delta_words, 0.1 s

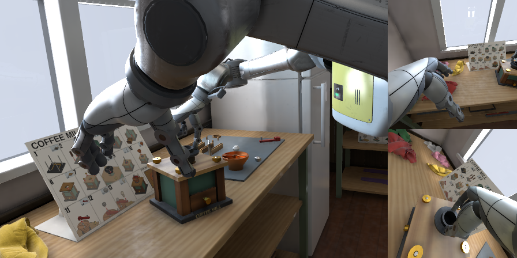R -50 284 1002, -2 100 0, -98 -2 -19, 27, tips 14 20 134, 16 78 135, 7 48 68, -11 47 60. L -75 131 425, 8 86 51, 94 10 -32, 104, tips 9 10 133, 25 -112 135, 6 -113 135, -11 -113 131. Base. Camera 473, -2 23 97, 100 8 0

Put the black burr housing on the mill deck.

R left 1 away 2 tipnear 1 tipright 1 close 15t500525494i503475493m500499500r500499500 L right 0 tipaway 0 B500500500
